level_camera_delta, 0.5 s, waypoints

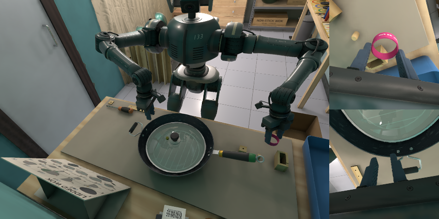R -125 584 574, 0 100 -1, -38 -1 -92, 26. L 404 660 456, 8 98 -19, 94 -1 35, 51. Base. Camera 748, -7 69 72, 100 10 0

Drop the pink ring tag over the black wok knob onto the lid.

R426481593501500500500 L381464500501516500499
